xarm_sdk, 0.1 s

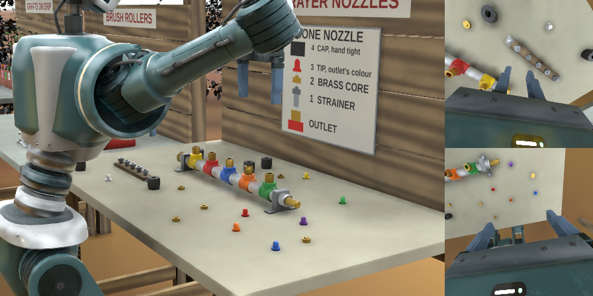R 353 -220 316, 0 0 -100, 0 -100 0, 110. L 368 371 139, 1 0 -100, -41 91 -1, 33. Base. Camera -441 -1351 499, 52 83 -21, 85 -53 0
right.set_servo_cartesian([353.2, -220.4, 315.6, -180.0, 0.0, 0.0])
right.set_gripper_position(850)
left.set_servo_cartesian([368.0, 370.8, 138.6, -179.7, 0.2, -155.9])
left.set_gripper_position(251)
base.move(0.0, 0.0, 0.0)

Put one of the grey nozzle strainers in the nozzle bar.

right.set_servo_cartesian([353.4, -220.4, 315.5, -180.0, 0.0, 0.0])
left.set_servo_cartesian([362.7, 416.3, 112.7, -180.1, 0.4, -150.8])
base.move(-0.1, 0.0, 0.0)
